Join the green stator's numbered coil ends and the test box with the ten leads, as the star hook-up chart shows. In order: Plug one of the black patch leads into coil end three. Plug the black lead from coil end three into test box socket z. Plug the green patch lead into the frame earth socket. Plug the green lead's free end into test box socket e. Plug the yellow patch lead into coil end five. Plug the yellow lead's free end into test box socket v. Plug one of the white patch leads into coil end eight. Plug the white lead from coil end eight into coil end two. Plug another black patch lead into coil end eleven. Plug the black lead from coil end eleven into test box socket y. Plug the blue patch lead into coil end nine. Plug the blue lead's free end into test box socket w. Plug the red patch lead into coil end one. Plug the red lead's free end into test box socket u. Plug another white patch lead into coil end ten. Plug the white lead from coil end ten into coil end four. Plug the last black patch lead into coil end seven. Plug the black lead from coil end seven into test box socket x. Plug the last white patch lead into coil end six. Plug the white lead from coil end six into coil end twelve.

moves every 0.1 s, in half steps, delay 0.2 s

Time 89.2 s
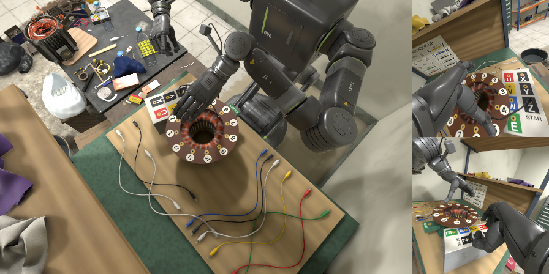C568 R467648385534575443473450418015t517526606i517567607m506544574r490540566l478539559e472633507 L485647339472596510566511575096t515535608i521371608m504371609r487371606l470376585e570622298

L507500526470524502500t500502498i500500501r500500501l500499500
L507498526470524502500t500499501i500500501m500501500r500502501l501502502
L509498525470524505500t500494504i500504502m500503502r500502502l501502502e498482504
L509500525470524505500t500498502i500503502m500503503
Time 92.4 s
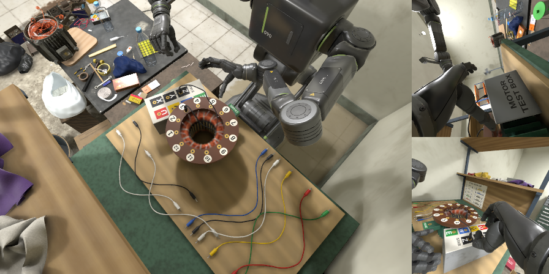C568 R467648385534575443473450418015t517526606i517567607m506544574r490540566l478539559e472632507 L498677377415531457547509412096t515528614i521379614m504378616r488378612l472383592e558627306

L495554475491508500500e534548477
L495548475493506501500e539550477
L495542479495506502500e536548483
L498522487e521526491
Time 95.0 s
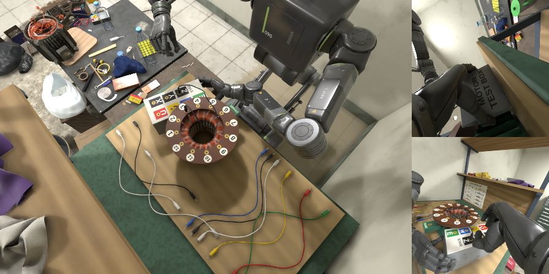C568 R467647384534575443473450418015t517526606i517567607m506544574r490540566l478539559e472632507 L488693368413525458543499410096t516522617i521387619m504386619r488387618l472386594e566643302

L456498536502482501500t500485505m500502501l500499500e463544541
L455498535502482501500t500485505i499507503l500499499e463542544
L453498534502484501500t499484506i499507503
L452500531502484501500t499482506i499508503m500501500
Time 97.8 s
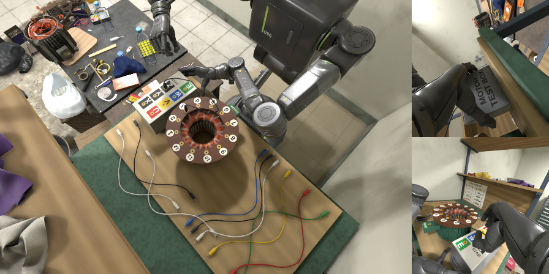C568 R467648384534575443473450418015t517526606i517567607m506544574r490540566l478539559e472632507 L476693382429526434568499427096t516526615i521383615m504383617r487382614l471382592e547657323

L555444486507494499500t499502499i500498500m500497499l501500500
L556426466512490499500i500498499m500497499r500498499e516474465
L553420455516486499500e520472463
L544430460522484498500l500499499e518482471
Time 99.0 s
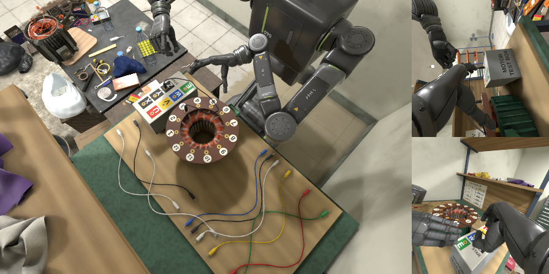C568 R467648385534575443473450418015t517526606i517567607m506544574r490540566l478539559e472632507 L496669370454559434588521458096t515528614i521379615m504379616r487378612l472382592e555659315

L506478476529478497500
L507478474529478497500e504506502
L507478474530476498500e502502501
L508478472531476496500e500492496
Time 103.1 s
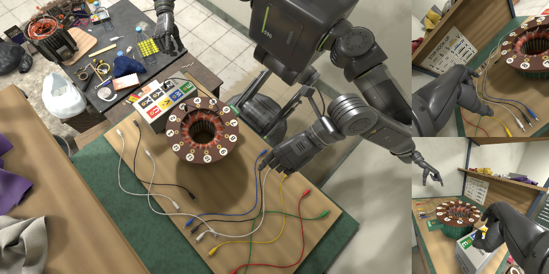C568 R472646384533580450471458414015t517526606i517567607m506544574r490540566l478539559e470632505 L545649287493600496586508551059t515504625i515403626m506456574r490460566l479461560e640638295

R567474483538510497500 L550558443502464496500t500489484i500511485
R573476477537510499500 L548558444502466496500t500490487i501510489
R585482468532510499500 L547558441504466497500t501488492i501510495
R592490458526510498500e463450363 L549558440503466499500t501490497i501509499
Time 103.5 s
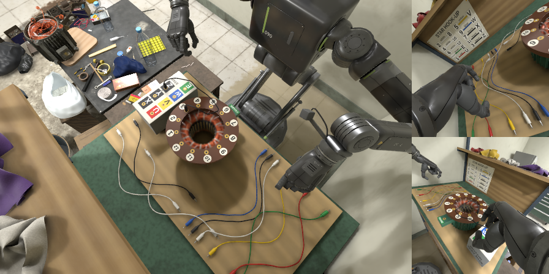C568 R486641382532590470465482408015t517526606i517567607m506544574r490540566l478539559e461630491 L555661275495600497572506569035t516488614i516421612m506457574r490460566l479461560e651635301

R594496450517510498500e478446365 L550558443501466498500t501496499i501505500
R592502445509508500500 L550558443502466496500i500503500
R591506442503508499500 L549556442502466496500t500501500i500501500
R590508441501506498500 L548556444502466496500t500499500
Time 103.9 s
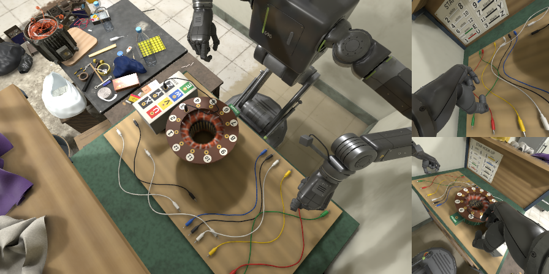C568 R506639373531594485457500409015t517526606i517567607m506544574r490540566l478539559e453619457 L566675262497600498551503586018t517477606i517431608m506457574r490460566l479461560e657631304

R583508444499506497500 L542550450501470498500
R569506455498506499500 L537544459501474498500t500494499i501506498m500500499r500500498l500500498
R551504468 L527532469501480498500t500497500i500501500m500500501r500500499l500500499
R526502484 L515516485t501495499i501504498m500500499l500500499
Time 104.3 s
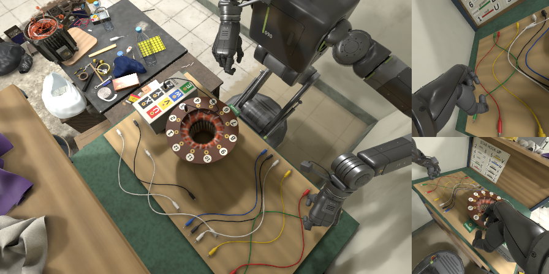C568 R522640362530594485454501411015t517526606i517567607m506544574r490540566l478539559e456614437 L575685252499600500532500595017t517476606i517432608m506457574r490460566l479461560e657632305

L504502497500496500500t500501501i499497501m500500501r500500501l500500501
hold
Lt500502501
R499498502500500500500 Li500499500
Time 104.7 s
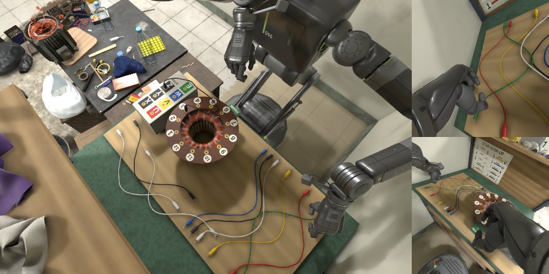C568 R529641357530594484452500412015t517526606i517567607m506544574r490540566l478539559e459612427 L579690247500600501523499597011t517472606i518435606m506457573r490460565l479461559e657633304

hold
R496498503 L499498502
R495500504 L496498503
hold
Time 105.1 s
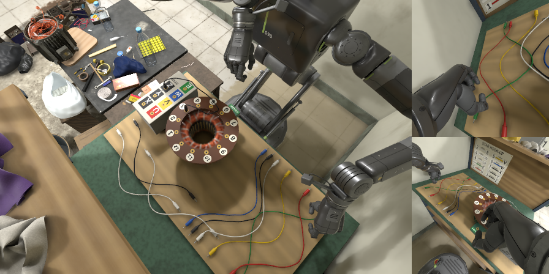C568 R529641357530594484452500412015t517526606i517567607m506544574r490540566l478539559e459612427 L579690247500600501523500597014t517474607i517433607m506457574r490460566l479461560e657633304

hold
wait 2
R500496500
R501494498496498500500
R504490493492494498500e501498503
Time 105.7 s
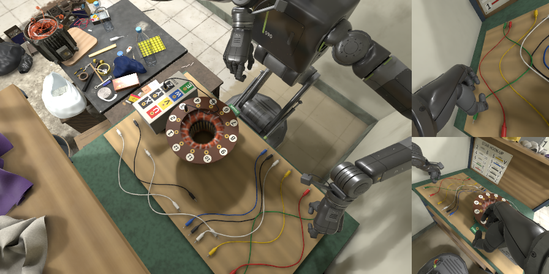C568 R528641357530594484452500412015t517526606i517567607m506544574r490540566l478539559e459612428 L579690247500600501523500597014t517474607i517433607m506457574r490460566l479461560e657633304

R506488485489490499500
R507482479485486499500
R510478476479482500500
R510470472475480500500e496512503
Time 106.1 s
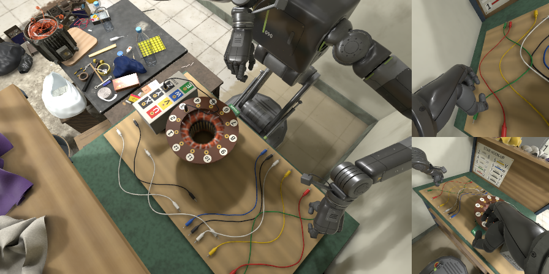C568 R529640355531593481456496410015t517526606i517567607m506544574r490540566l478539559e459612428 L579690247500600500523500597014t517474607i517433607m506457574r490460566l479461560e657633304

R512464468470476502500e495514504
R513458466464474504500e495518504
R513450466459472505500e497516505
R512448468455472508500
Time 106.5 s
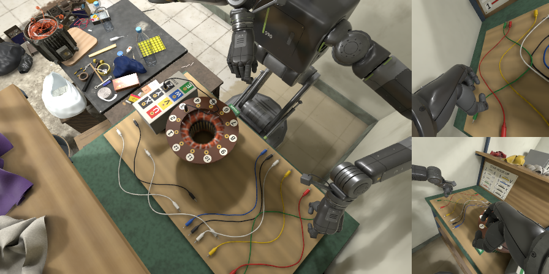C568 R532633347534588468472478407015t517526606i517567607m506544574r490540566l478539559e457616429 L579690247500600501523499597014t517474607i517433607m506457574r490460566l479461560e657633304

R511442470451470512500
R509436473446470517500
R507434479443470522500e494526508
R505432487437470526500e494528511
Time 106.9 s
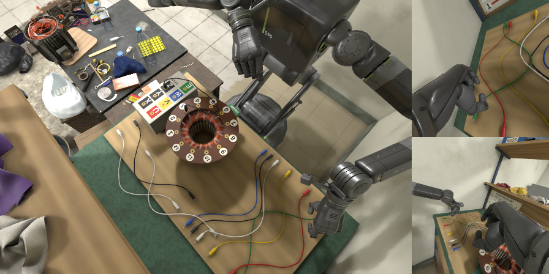C568 R535623341537579451490451413015t517526606i517567607m506544574r490540566l478539559e457619430 L579690247500600501523499597014t517474607i517433607m506457574r490460566l479461560e657633304

R505434496434472531500e494530511
R504436505430472535500e495538509
R504440514425474540500e497536510
R502450522423476543500
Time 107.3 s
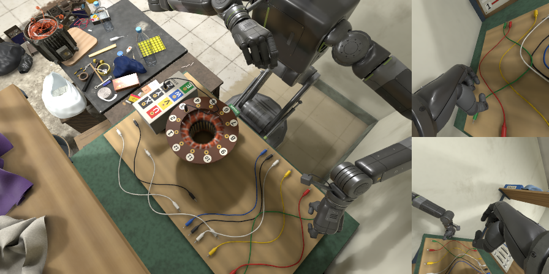C568 R536609336536560429518421442015t517526606i517567607m506544574r490540566l478539559e456624432 L579690247500600501523499597014t517474607i517433607m506457574r490460566l479461560e657633304

R504460531421480547500
R507472538422480549500
R521484550420478553500
R545498564424470555500
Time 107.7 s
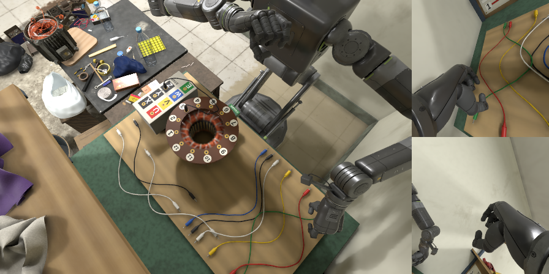C568 R537598339536528411550414493015t517526606i517567607m506544574r490540566l478539559e455631435 L579690247500600501523500597014t517474607i517433607m506457574r490460566l479461560e657633304

R572518578424462559500e505518482
R581536583417462572500e507506474
R572550574405472581500e507492474
R557554559389480586500e505476478
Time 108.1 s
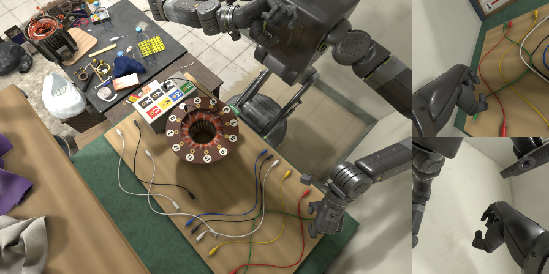C568 R546596351550494413574450546015t517526606i517567607m506544574r490540566l478539559e455636435 L579690247500600501523499597014t517474607i517433607m506457574r490460566l479461560e657633304

R543560547380482586500
R531564539379480584500
R518568530385474582500
R507570522389470582500
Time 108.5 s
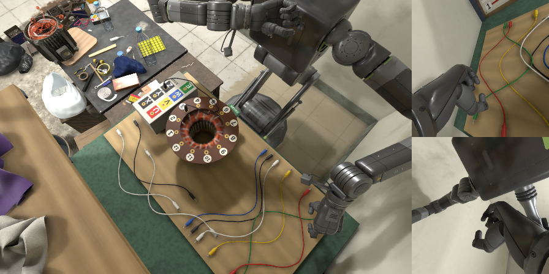C568 R559606364572473437569539562015t517526606i517567607m506544574r490540566l478539559e456634431 L579690247500600501523499597014t517474607i517433607m506457574r490460566l479461560e657633304

R493570512396466581500
R484568505405464581500
R473564495414462582500
R465556489423464577500e504476488
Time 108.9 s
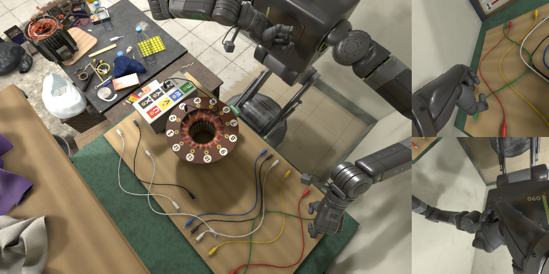C568 R562621370595485473519597512015t517526606i517567607m506544574r490540566l478539559e456629429 L579690247500600501523500597014t517474607i517433607m506457574r490460566l479461560e657633304

R456548484431464576500e504482488
R449538480439466574500e506480489
R449528478447470571500e505476491
R447520477455472569500e506478489
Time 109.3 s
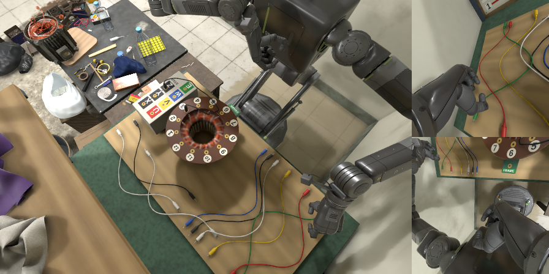C568 R555635369595531496471585456015t517526606i517567607m506544574r490540566l478539559e457625427 L579690247500600501523499597014t517474607i517433607m506457574r490460566l479461560e657633304

R449512478459476565500e504482493
R449504478467480559500e504484493
R453500482473484551500e505484494
R456496484478486547500e503488495
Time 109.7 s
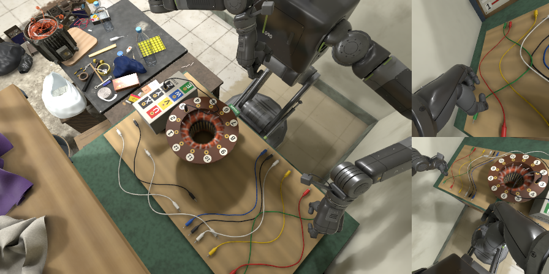C568 R543642364570571496451544425015t517526606i517567607m506544574r490540566l478539559e458621426 L579690247500600501523500597014t517474607i517433607m506457574r490460566l479461560e657633304

R464492488480488542500e504490493
R470490489484490535500e503490495
R475492491489494526500e503494495
R480492494492496519500e501494498
